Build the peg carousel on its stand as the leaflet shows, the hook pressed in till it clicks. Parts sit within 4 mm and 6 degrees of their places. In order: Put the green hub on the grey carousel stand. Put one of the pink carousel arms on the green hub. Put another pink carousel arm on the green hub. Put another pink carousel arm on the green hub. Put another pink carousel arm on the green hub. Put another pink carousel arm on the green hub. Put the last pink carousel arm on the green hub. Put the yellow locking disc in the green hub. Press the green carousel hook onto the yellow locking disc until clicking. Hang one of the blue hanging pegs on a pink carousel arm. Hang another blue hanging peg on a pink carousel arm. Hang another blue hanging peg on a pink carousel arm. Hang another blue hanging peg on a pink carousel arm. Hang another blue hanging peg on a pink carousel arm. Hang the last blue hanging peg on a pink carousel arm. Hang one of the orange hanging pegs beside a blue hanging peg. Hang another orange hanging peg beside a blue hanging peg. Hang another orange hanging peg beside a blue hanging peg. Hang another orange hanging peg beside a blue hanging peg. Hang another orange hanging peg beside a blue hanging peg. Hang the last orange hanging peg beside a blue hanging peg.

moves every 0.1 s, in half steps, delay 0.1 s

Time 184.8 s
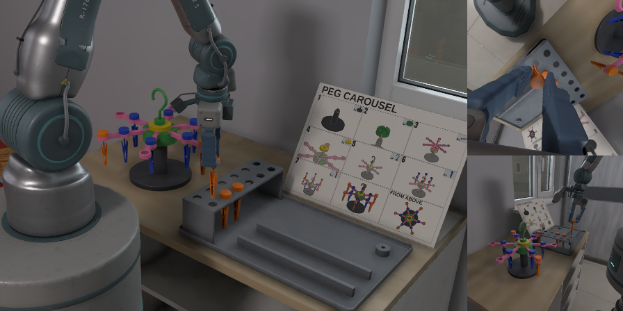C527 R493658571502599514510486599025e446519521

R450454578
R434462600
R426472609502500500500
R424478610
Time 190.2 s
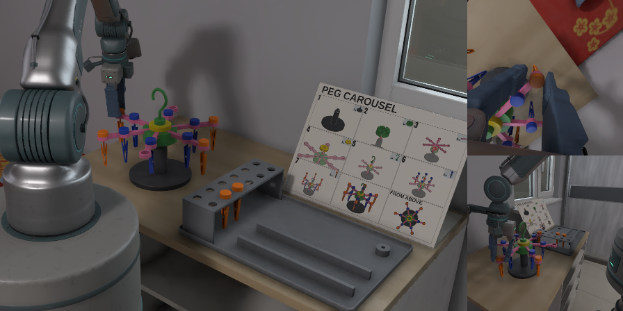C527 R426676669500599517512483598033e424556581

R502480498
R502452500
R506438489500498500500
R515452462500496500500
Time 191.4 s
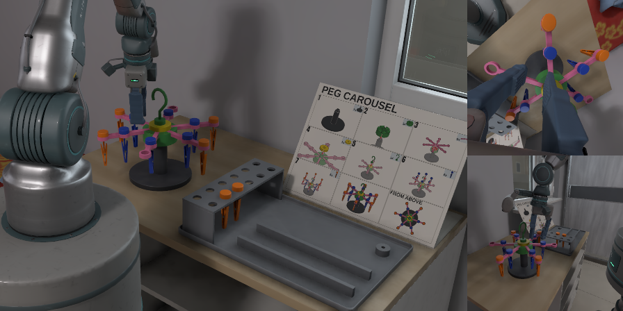C527 R449665626498599517497483599033e435531553

R582508393498488500500
R587510398498488500500
R592512403496488499500
R596516405496488499500
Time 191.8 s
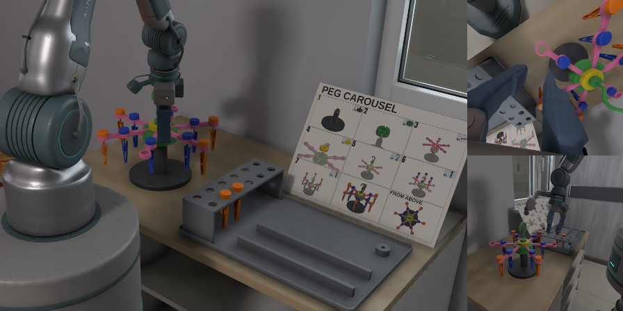C527 R468667605497599515488484598033e445527544

R597520410498488498500
R600524414498488498500
R599530420498488498500
R596538428498488498500
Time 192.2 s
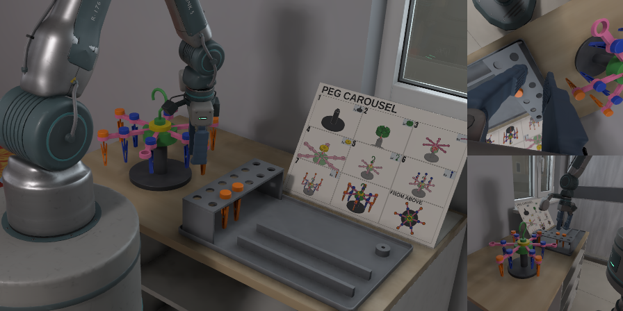C527 R489673587496599515479485597033e457529539

R577542445498492498500
R547544466
R521534483
R507516495
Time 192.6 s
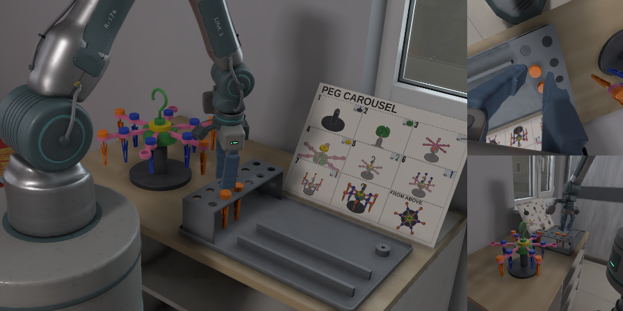C527 R500681579496599514476485596033e468534539

R500502498
hold
hold
hold
R498498502
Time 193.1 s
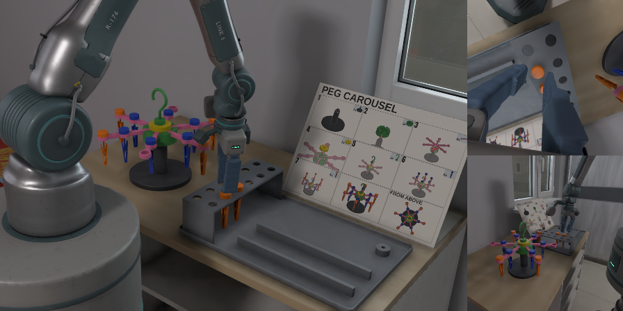C527 R501682579497599514476486596033e469534539

R495500503
hold
hold
hold
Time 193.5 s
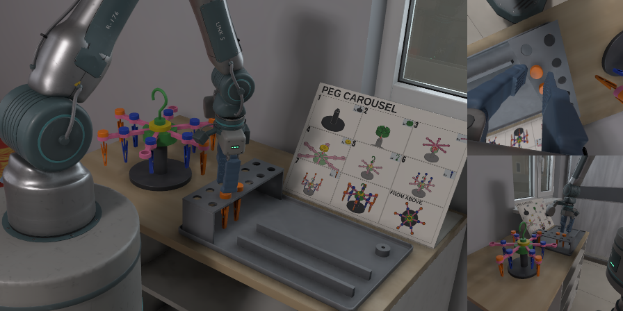C527 R500682579497599514476486596033e469535540

R496510499
R496524501
R498530500
R498526498
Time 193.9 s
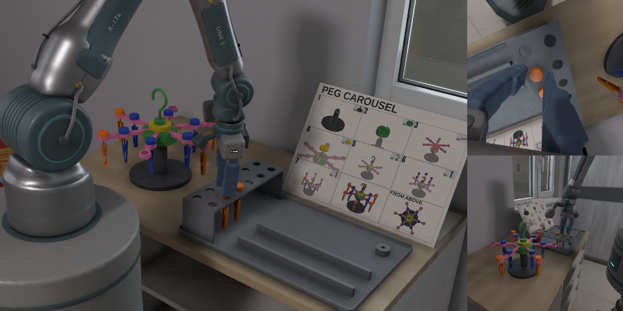C527 R500687579496599514476486596033e471537542

R499514496
hold
R498498498
hold
R498498500498500500490
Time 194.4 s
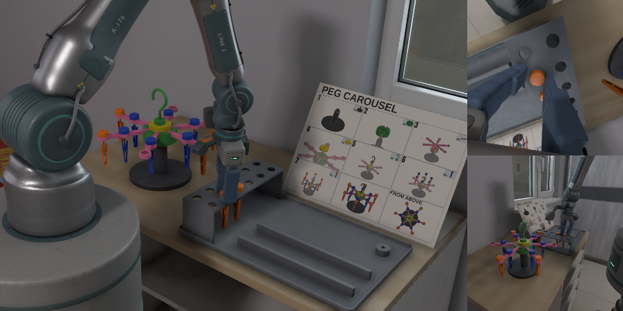C527 R500689579497599514476486596033e472539543

hold
R496498499500500500500
hold
R496494499
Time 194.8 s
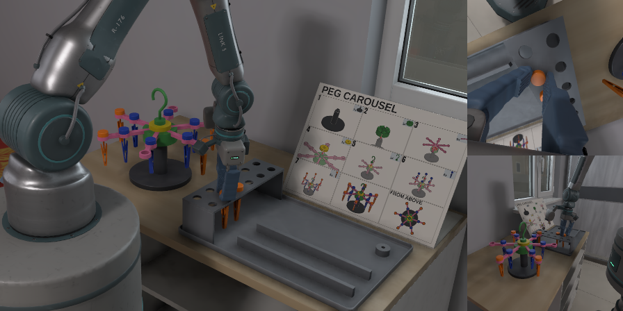C527 R500689579496599513476486596024e472539543

R498466500
R498434500
R498408498
R496396497
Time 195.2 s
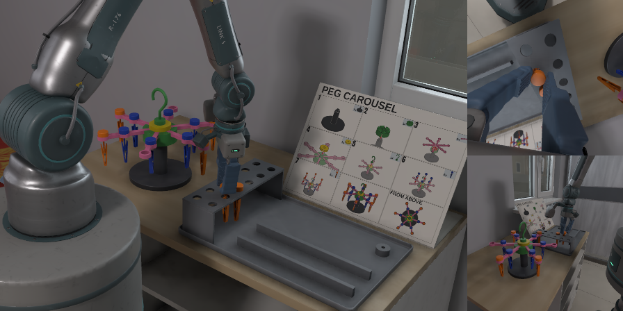C527 R500680579497599513476486596024e466532537

R498390500
R495394503500502500500
R481416513500514500500
R459440525500530500500
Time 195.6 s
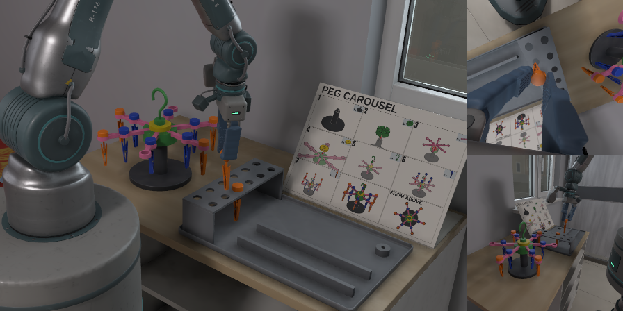C527 R500658579497599514477486596024e453523527

R432456543500546500500
R409462557502560500500
R395468565502568500500
R393474564502570500500
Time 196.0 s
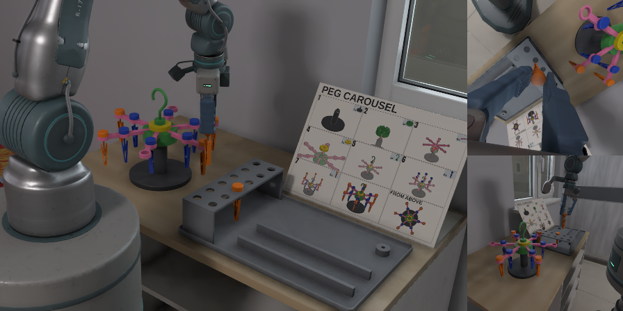C527 R484649589502599515513485598024e440519525

R393484566502570498500
R395492565502568498500
R406504559502560498500
R425516546502546500500
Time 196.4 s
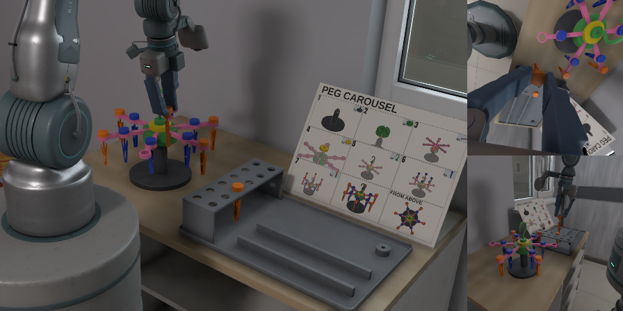C527 R462646603511599513558484579024e432519529

R455530527502526502500
R482534509
R496522499
hold
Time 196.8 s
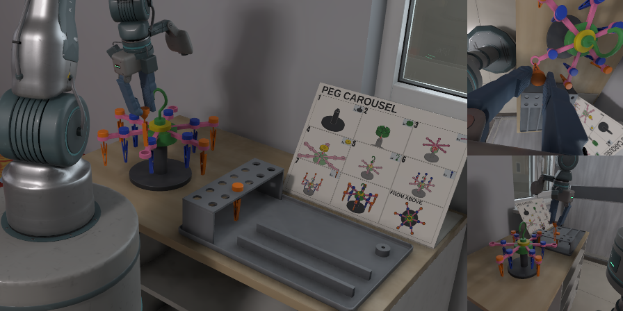C527 R454652608512599511571484569024e431521536

R500498498
R500498498
hold
hold
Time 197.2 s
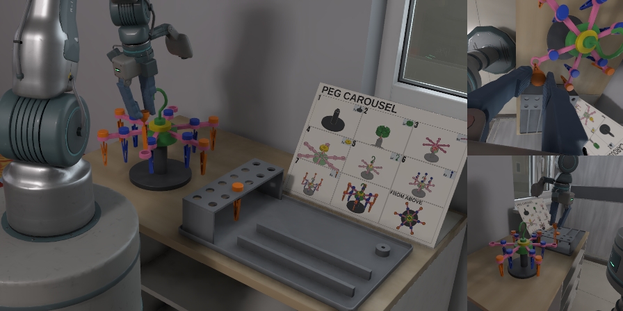C527 R454653608512599511571484569024e431521536

R501498496
hold
hold
hold
R500498498502500502500
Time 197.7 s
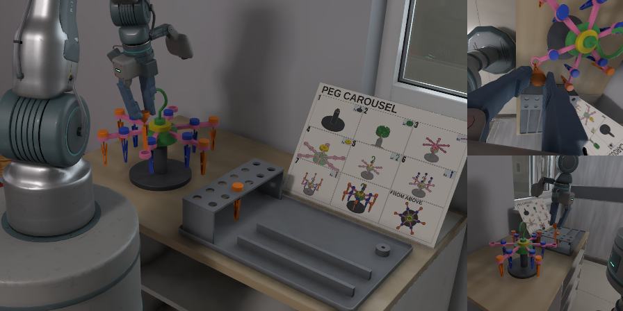C527 R454653608512599511571484569024e431521536

R500502500503500507500
R500512498503500507500
R500524498
R500544498
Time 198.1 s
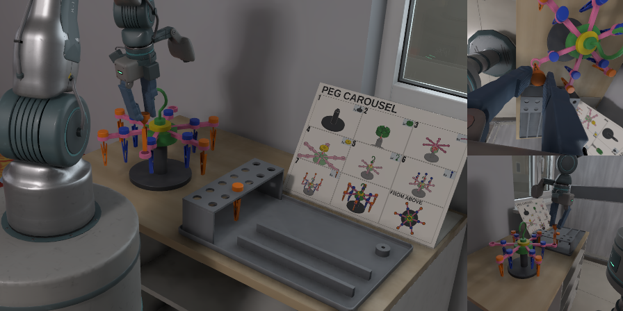C527 R454656608508599513571485569024e432522537

R499564496
R501574496
R501572496
R501556496
